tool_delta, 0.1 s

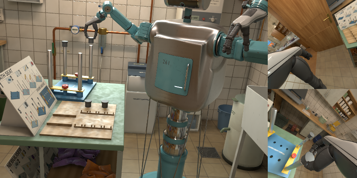R -265 264 1760, 0 100 0, -95 0 30, 34, tips 15 21 124, 21 70 125, 4 70 126. L 360 136 884, 0 100 0, 81 1 58, 96, tips 15 12 123, 21 -106 124, 4 -106 125. Base. Camera 610, 2 33 94, 100 -8 0

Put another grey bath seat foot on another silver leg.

R499500508500499500485t500512498i499493499m500495499
